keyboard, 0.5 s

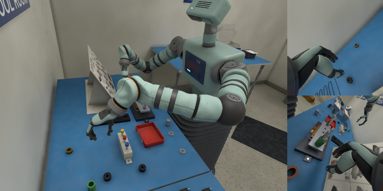R -75 520 946, -1 100 0, 1 0 -100, 38, tips 13 14 104, 18 65 106, 3 64 106. L -112 443 434, 0 100 1, 94 0 35, 37, tips 12 -15 105, 17 -64 105, 3 -64 105. Base. Camera 619, 4 53 85, 100 -7 0

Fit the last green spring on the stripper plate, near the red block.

L> a20 f94 s93 q13
